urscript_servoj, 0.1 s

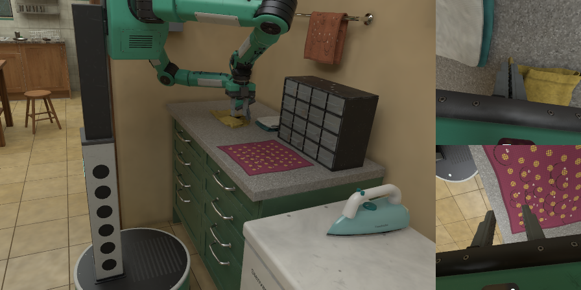R joints 90 51 -124 126 -111 63 -6, 414 -235 1099, -1 0 -100, 100 -7 -1, 40. L joints 29 12 -46 81 14 -77 -47, 637 84 963, 37 0 -93, -93 0 -37, 2. Torso joints 935. Base. Camera -186 -1394 1485, 38 85 -38, 92 -39 5
servoj([1.5792, 0.8890, -2.1722, 2.1931, -1.9406, 1.0968, -0.1127]) # right
rq_move(162) # right
servoj([0.4991, 0.2141, -0.8021, 1.4053, 0.2369, -1.3400, -0.8279]) # left
rq_move(249) # left
set_torso([0.935])
set_base([0.000, 0.000, 0.0000])

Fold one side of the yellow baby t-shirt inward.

servoj([0.4420, 0.2473, -0.8312, 1.4700, 0.1364, -1.2445, -0.7856]) # left
rq_move(251) # left
set_base([0.000, 0.000, -0.0001])
